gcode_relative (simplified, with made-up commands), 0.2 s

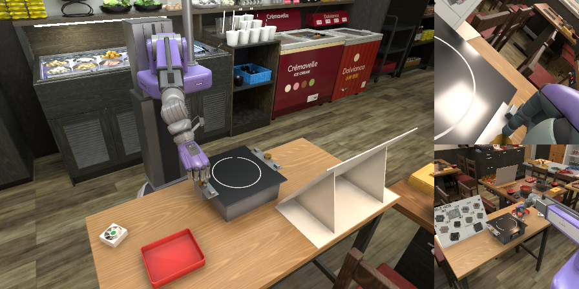R 697 -214 115, -2 1 -100, 100 4 -1, 16, tips 16 22 122, 15 73 123, 6 34 79, -8 30 74, -18 31 64. Base. Camera 1265 -534 668, -70 47 -54, 56 83 0

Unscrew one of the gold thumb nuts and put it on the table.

G91 G1 X-0.1 Y0.8 Z0.1 A0.3 B0.2 C-22.4 S16.7
M100 (middle) 0.8 0.5 1.5
M100 (ring) 0.3 1.7 3.2
M100 (little) -0.7 0.7 5.4
